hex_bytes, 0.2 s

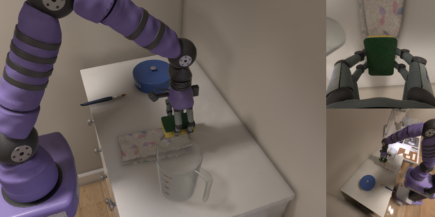R 47 704 700, 1 100 0, -25 0 97, 54, tips 18 -34 147, 18 35 147, -18 35 147, -18 -35 147. Camera 790, 0 68 74, 100 0 0

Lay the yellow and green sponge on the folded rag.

8B783886A7FF80C7E5B0C800800800800800800800800800800800800
